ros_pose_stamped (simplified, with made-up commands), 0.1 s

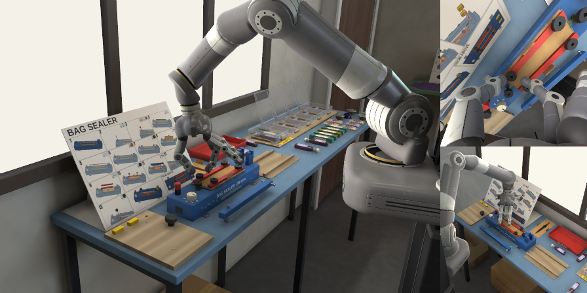R 591 -93 97, -15 -5 -99, -92 -35 15, 28, tips 0 -27 176, 30 125 157, 0 24 178, -30 125 157. Base. Camera 196 1032 595, 27 -90 -34, -96 -29 3
pose: {position: {x: 0.5914, y: -0.0929, z: 0.0968}, orientation: {x: 0.820, y: -0.567, z: -0.045, w: 0.063}}
gripper: {position: 0.0277}
thumb: {thumb_x: 0.0000, thumb_y: -0.0266, thumb_z: 0.1760}
index: {index_x: 0.0303, index_y: 0.1247, index_z: 0.1569}
middle: {middle_x: 0.0000, middle_y: 0.0244, middle_z: 0.1785}
ring: {ring_x: -0.0303, ring_y: 0.1246, ring_z: 0.1566}
base: {forward: 0.0000, left: 0.0000, turn_left: 0.000}

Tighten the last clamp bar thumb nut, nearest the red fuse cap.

pose: {position: {x: 0.5916, y: -0.0928, z: 0.0877}, orientation: {x: 0.821, y: -0.567, z: -0.042, w: 0.062}}
gripper: {position: 0.0271}
thumb: {thumb_x: 0.0000, thumb_y: -0.0266, thumb_z: 0.1758}
index: {index_x: 0.0303, index_y: 0.1244, index_z: 0.1572}
middle: {middle_x: 0.0000, middle_y: 0.0248, middle_z: 0.1791}
ring: {ring_x: -0.0303, ring_y: 0.1247, ring_z: 0.1565}
base: {forward: 0.0001, left: 0.0000, turn_left: 0.000}
